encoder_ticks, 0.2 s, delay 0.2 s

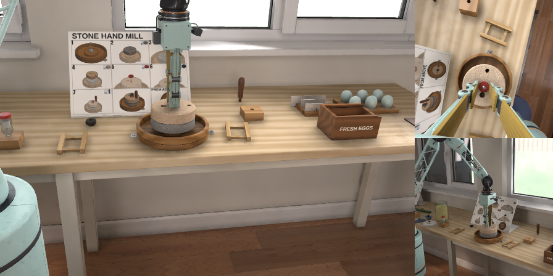R joints 48 26 117 0 37 -142, 464 -478 129, 0 0 -100, -100 -7 0, 32. Torso joints 7. Base. Camera -761 -343 586, 88 -18 -43, -18 -98 4
2592,2348,3379,2050,2467,436,32,7,0,0,2048

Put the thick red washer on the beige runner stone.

2592,2349,3380,2050,2463,436,0,7,0,0,2048
